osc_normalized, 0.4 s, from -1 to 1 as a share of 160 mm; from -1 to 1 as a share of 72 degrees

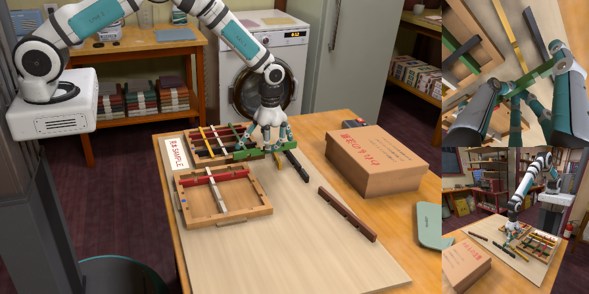R 686 -54 89, 2 -5 -100, 6 -100 6, 6, tips 0 -11 146, 89 -29 145, 6 9 145, -6 9 146, -99 -33 140. Base. Camera 277 -1018 710, 21 83 -51, 97 -25 -1

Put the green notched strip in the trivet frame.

[-0.398, -0.357, 0.003, 0.012, -0.011, -0.579, 0.87, 0.000, 0.000, 0.000, 0.000, 0.000, 0.000, 0.007, -0.001, 0.001, 0.000, 0.000, 0.000, 0.000, 0.000, 0.000, 0.000, 0.000, 0.000]
